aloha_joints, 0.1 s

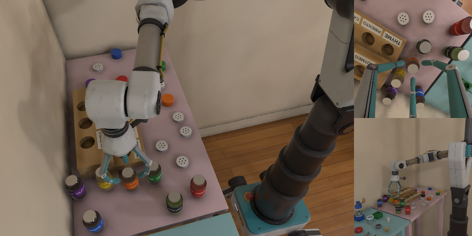R joints 81 21 -96 95 80 -82 -18, 578 -3 92, 0 0 -100, -5 100 0, 56, tips 0 -34 200, 30 18 200, -30 17 199. Torso joints 466. Base. Camera 528 386 796, -14 -60 -79, -98 22 0
[1.411, 0.374, -1.674, 1.654, 1.398, -1.425, -0.315, 0.32, 0.000, -0.034, 0.200, 0.030, 0.018, 0.200, -0.030, 0.017, 0.199, 0.466, 0.000, 0.000, 0.000]

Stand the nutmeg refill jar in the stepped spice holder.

[1.381, 0.365, -1.689, 1.633, 1.369, -1.399, -0.321, 0.30, 0.000, -0.031, 0.200, 0.027, 0.016, 0.200, -0.028, 0.016, 0.199, 0.466, 0.000, 0.000, 0.000]
